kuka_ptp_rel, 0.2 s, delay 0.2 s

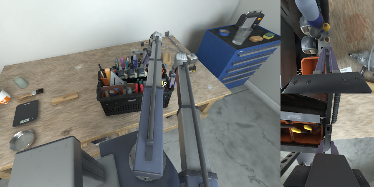R joints -64 206 234 0 -90 -16, 415 588 240, 0 0 -100, 99 -17 0, 21. L joints 64 187 188 -22 -96 -74, 302 882 257, -38 6 -92, 15 99 0, 9. Torso joints 610. Camera -15 75 934, 21 59 -78, 94 -33 0

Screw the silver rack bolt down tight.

R: GRIP(18.0)
L: PTP_REL {A1 0.14, A2 -9.1, A3 -9.2, A4 0.31, A5 4.55, A6 -11.19}
L: GRIP(7.1)
